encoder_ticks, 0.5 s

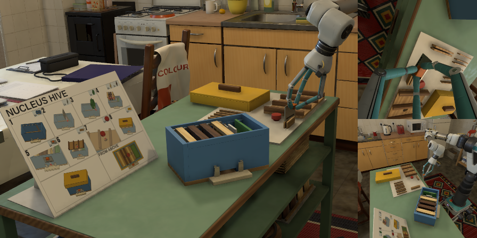R joints 104 67 -99 137 -114 83 -98, 449 -233 114, 42 -8 -91, 89 -17 42, 14, tips 0 -7 199, 15 6 201, -16 7 201. Torso joints 277. Base. Camera 31 1272 631, 47 -82 -34, -88 -48 -5
3229,2814,920,3603,751,2989,938,14,0,-7,199,15,6,201,-16,7,201,277,0,0,2048

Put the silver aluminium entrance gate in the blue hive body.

3223,2427,970,3565,840,3169,1392,0,0,-6,199,-7,2,194,8,1,193,276,0,0,2048
